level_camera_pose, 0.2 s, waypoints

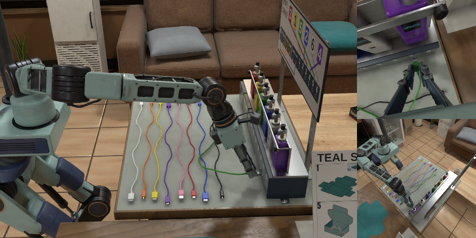R 186 783 1001, 42 91 1, 1 0 -100, 16. Base. Camera 1623, -1 52 85, 100 3 0
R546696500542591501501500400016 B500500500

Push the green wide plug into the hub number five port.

R547696500542591501501500400000
